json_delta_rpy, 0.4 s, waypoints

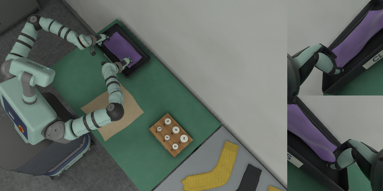R 694 -105 30, 29 0 -96, 96 0 29, 21, tips 13 16 105, 13 63 106, 5 36 62. L 685 106 31, 25 0 -97, -97 0 -25, 24, tips 13 -14 105, 13 -65 105, 5 -37 62. Base. Camera 281 -695 1555, 22 23 -95, 75 -66 1

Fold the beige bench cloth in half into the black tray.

{"right": {"position": {"x": 3.3, "y": -16.8, "z": 27.9}, "rotation": {"roll": 0.0, "pitch": 6.9, "yaw": 0.0}, "grip": 0.44, "thumb": {"thumb_x": 0.0, "thumb_y": -9.5, "thumb_z": -0.1}, "index": {"index_x": 0.0, "index_y": 9.5, "index_z": -0.1}, "middle": {"middle_x": 0.0, "middle_y": 0.0, "middle_z": -0.3}}, "left": {"position": {"x": 3.3, "y": 16.1, "z": 27.8}, "rotation": {"roll": 0.2, "pitch": 5.7, "yaw": -0.1}, "grip": 0.45, "thumb": {"thumb_x": 0.0, "thumb_y": 8.2, "thumb_z": -0.1}, "index": {"index_x": 0.1, "index_y": -7.9, "index_z": 0.0}, "middle": {"middle_x": 0.0, "middle_y": -0.4, "middle_z": 0.4}}}
